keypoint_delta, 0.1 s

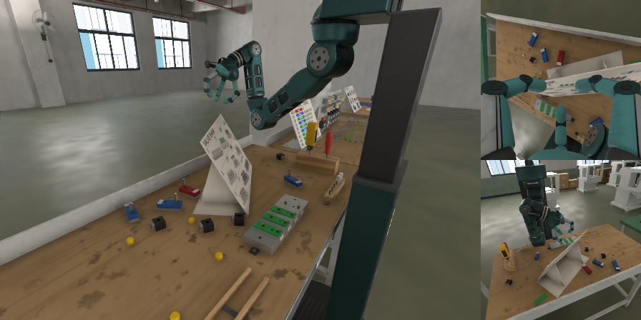R -90 142 943, -35 90 -27, 70 44 55, 50, tips 0 -34 138, 29 17 138, -29 17 138. Base. Camera 493, 0 38 93, 100 -1 0

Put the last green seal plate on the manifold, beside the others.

R515510549483502526502503516t500500500i500500501m500500501
